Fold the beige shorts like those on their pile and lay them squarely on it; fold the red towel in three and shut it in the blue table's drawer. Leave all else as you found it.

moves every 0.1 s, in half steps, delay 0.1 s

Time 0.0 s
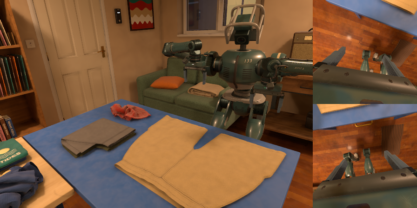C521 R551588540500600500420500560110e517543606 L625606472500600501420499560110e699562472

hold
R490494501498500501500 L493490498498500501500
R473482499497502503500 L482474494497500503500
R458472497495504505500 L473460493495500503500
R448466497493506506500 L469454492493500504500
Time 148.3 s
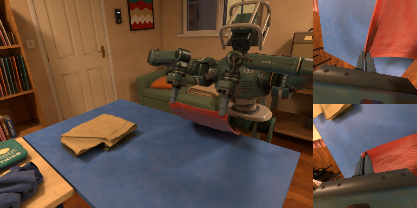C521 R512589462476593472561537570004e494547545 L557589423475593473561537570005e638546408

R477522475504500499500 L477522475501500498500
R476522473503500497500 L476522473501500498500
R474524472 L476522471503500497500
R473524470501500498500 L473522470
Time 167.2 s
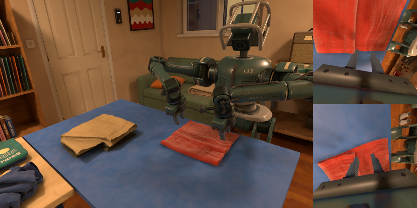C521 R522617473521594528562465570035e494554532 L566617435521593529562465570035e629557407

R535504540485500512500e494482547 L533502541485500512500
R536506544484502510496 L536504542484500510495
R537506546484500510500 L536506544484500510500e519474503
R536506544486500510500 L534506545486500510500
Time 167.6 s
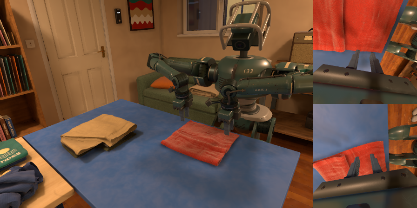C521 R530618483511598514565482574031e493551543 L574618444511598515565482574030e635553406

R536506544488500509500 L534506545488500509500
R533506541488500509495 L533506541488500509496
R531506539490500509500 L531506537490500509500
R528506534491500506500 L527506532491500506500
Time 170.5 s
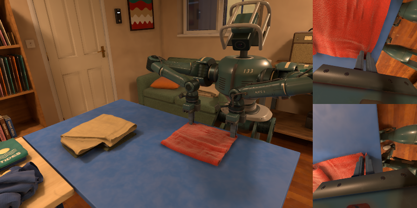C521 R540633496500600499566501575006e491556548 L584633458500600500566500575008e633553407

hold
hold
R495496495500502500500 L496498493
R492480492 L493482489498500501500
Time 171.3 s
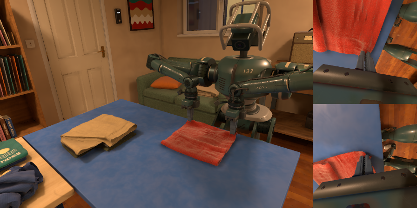C521 R538626494499600499566502575003e491554550 L582626455498600498566502575004e636551407

R489452488497500503500 L491452488495500503500
R488450487495500503500 L488450485495500505500e515470509
R488448485493500506500 L486448485495500505500
R486448485493500506500 L486448485493500506500
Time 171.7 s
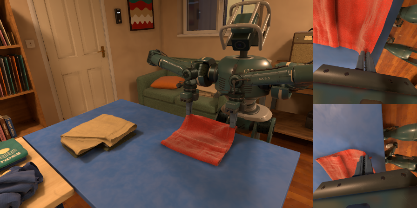C521 R536617492497600496566505575003e493548553 L580617452496600496566506575004e639545408

R484446486493500506500 L486446485493500506500
R484442486493500506500 L483442484493500506500
R483440484491500506500 L481442484493500506500
R481440482492500508500 L481440484491500506500
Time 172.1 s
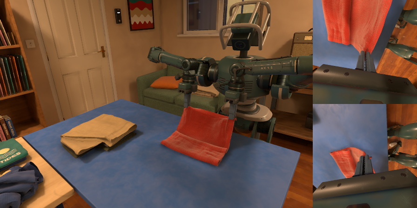C521 R532603488492599490566513574003e494544555 L576603448491599490566513574004e641540410

R481440482494500508500e512476507 L481440484491500506500e506470515
R481440482493500506500e512476507 L479440483491500506500e504472515
R478438481491500506500e510480508 L476438479491500506500e502476514
R476438479492498508500e509482504 L474438480491500506500e502478514
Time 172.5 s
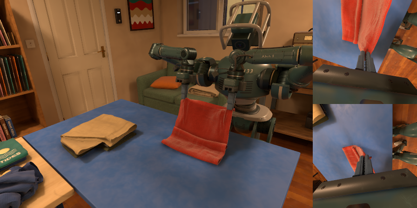C521 R527590484487598484565520573003e496539557 L572590445486598484565521573004e642534413

R476440479492500508500e511482501 L474440480492500508500e500478515
R475438477490500509500 L474440478490500509500
R474442478490500509500 L475442477490500509500
R484466486493500506500 L484464486493500506500
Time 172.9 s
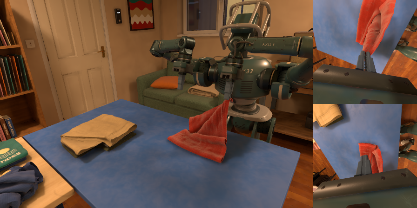C521 R522576479481596478563529572000e499535557 L566576440481596478563530571004e642529416

R495490495497500503500
hold
R500500500500500500500 L500500500
hold
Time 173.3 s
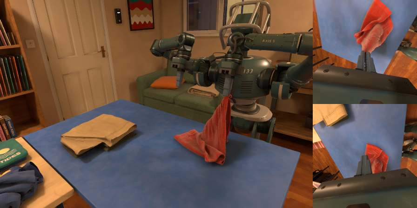C521 R520573478479595476562532571000e499534557 L564573439479595476563532571004e642528417

hold
hold
hold
hold
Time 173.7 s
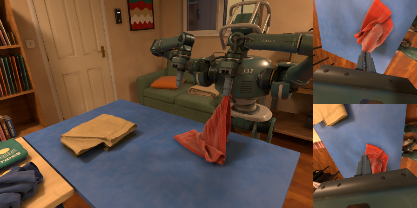C521 R520573478479595476562532571000e499534557 L564573439479595476563532571004e642528417

hold
hold
hold
hold
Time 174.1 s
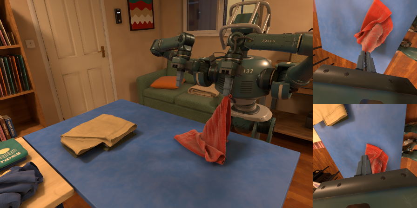C521 R520573478479595476562532571000e499534557 L564573439479595476563532571004e642528417

hold
hold
R506504500501506498540 L493502487
R511506501503514495500 L483504474501500498500
R515508500504518493500 L478506464
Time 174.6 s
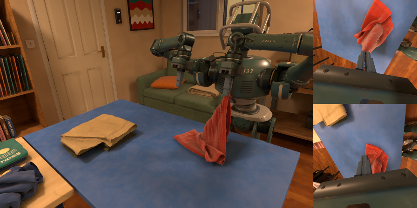C521 R520573478479595476563532571000e499534557 L564573438479595476563532571004e642529417

R516510500504518493500 L476508463501500498500
R518512499504520493500 L475510461501500498500
R520514497504522491500 L474514457503500495500
R522514496504524491500 L472518456
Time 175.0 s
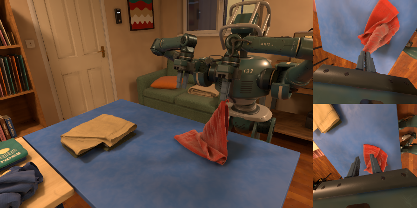C521 R524575478481597482575526561035e500533554 L559575430481596478564529571004e639532416

R524516496504526491500 L472520456501498498500e481512497
R525518493504526491500 L474522455501498498500e481512499
R527518491505526488500 L474524457503500497500e481516497
R528520489505528488500 L475528459
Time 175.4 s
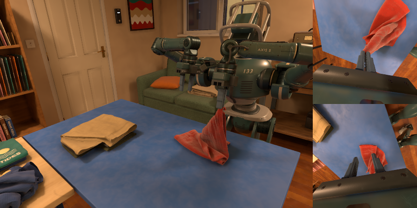C521 R529579477485598488587518546040e501531549 L553579420484596479564526573004e634535415

R530520488506528490500 L477532460501500498500
R529522486506528490500 L480534462501500498500
R528522482505530488500 L481534466502500499500
R530524482505530488500e511494470 L482536470502500499500
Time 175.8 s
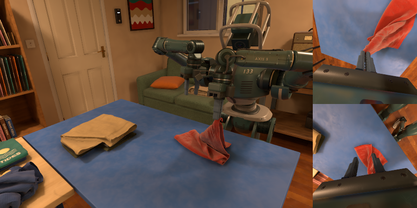C521 R536583474492600495596509527040e503530542 L548586411486597481564523573004e630540413

R532524479503530489500 L485536473501500498500
R531524477502530491500 L488532476501500498500
R532526473501532496500 L491528480502500499500
R536526470501532498500 L495516489
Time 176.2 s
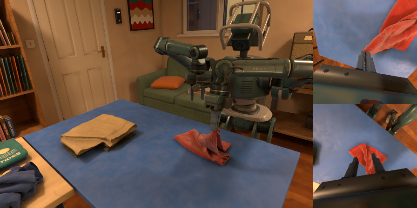C521 R542588470498600499600502508040e505529535 L545593405488598482565521573004e626545412

R539524467500532500500
R540524463498532501500
R539526461498530501500
R537528461499530498500
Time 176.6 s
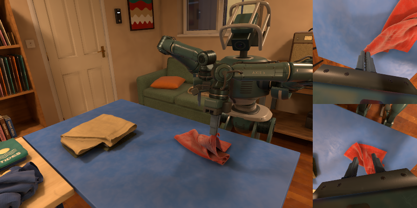C521 R550593464500600500599500483040e511528525 L544596403488598483565521573004e626546412

R535528462499530498500
R534528464500528500500 L500500500
R531530469498526501500e534498462
R528532472498526501500
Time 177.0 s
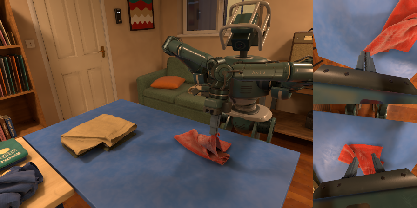C521 R558600455500600500592500461040e517528515 L544596403487598483565521573004e626546412

R523532475498524501500
R520538480500522500500
R516540481500520500500
R513544486500516500500
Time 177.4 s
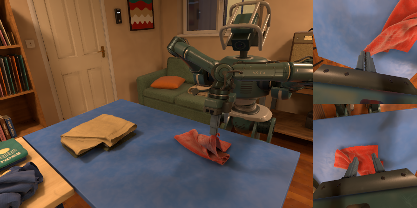C521 R564608449500600500582500443040e523529508 L544596403487598483565521573004e626546412

R510542489500514500500
R504526493
R501508498
hold
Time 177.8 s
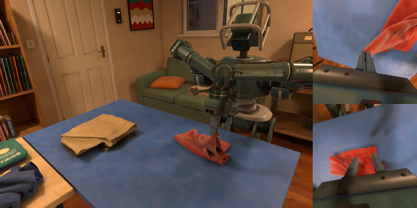C521 R566616447500600501576501435040e526532503 L544596403487598483565521573004e626546412

hold
hold
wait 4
R500512492
R502524485
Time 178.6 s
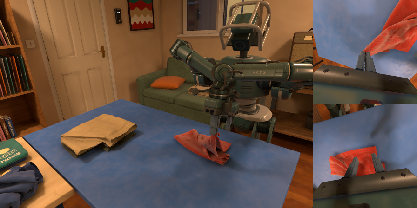C521 R566616447500600500576501435040e526532503 L544596403487598483565521573004e626546412

R506534482
R506540482
R504542484
R503542487
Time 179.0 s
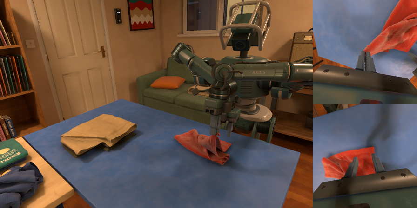C521 R567622444500600501576501435040e527537499 L544596403487598483565521573004e626546412

R502538491
R502532493
R501524496
R499520498
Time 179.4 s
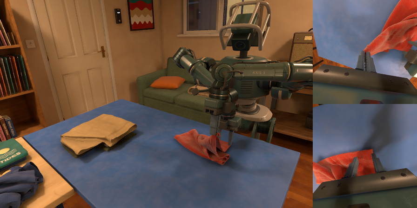C521 R568630441500600501576501435040e528541495 L544596403487598483565521573004e626546412

R500514500
R500510500
hold
hold
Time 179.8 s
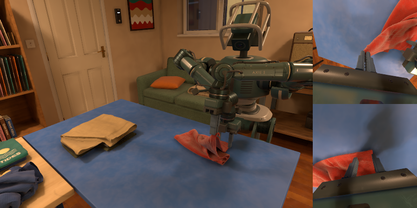C521 R568634441500600500576500435040e529543494 L544596404487598483565521573004e626546412

R500508500500500500494
hold
hold
hold
R501508502500500500493
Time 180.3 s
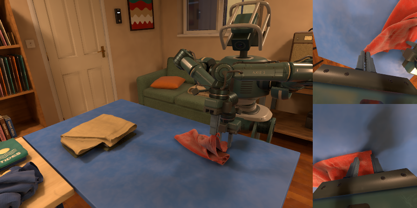C521 R568634441500600500576500435035e529543494 L544596404487598483565521573004e626546412

hold
hold
hold
R502508501499500498494
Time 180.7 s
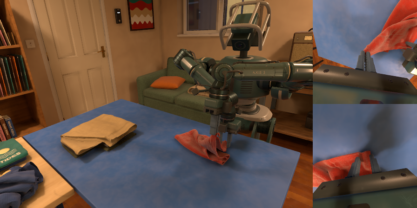C521 R568634441499600500576500435028e529543494 L544596403487598483565521573004e626546412

hold
hold
hold
R501508502500500500493
hold
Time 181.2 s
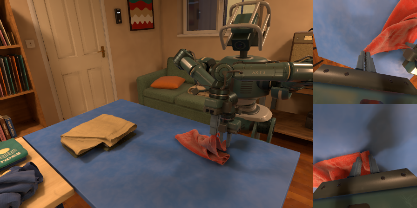C521 R568634441500600500576500435022e529543494 L544596403487598483565521573004e626546412

R502508499
hold
R502508501502500499492
R502508501500500500492
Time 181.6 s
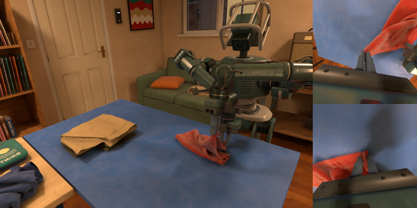C521 R568634441500600500576500435012e529543494 L544596404487598483565521573004e626546412

hold
hold
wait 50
R497500505500492500500 L508498498
R490490511500486500500 L517496495
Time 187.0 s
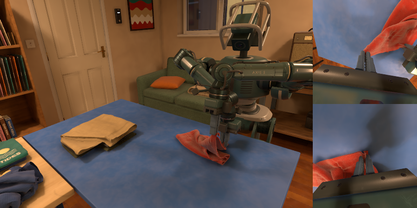C521 R568634441499600500576500435007e529542494 L544596404487598483565521573004e626546412

R485482514500482500500 L524496496e523492494
R484476517498480501500 L524496496e525494493
R484476517499480502500 L524494498502500499500e523496494
R481474515501480502500 L526492495e526496495
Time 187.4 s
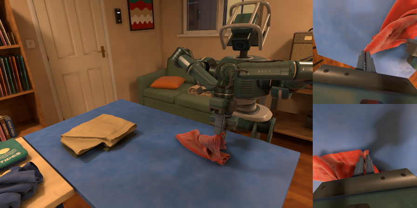C521 R566631443499600499582500443006e525540497 L548595403487598483565521573004e630545411

R481472515501478502500 L526492495e528494495
R482470517499476502500 L524492498500500500500
R480468518499476504500 L524492498
R477466516499476504500 L523490500
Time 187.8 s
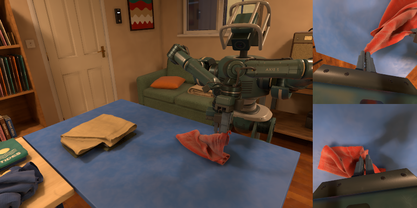C521 R561624447498600498591501459006e522537503 L554593402487598484565521573004e636544410

R479466516499474502500 L519488501
R478464518499474502500 L516488504501500502500
R476462519499474504500 L514486507
R478462518500474506500 L510486508
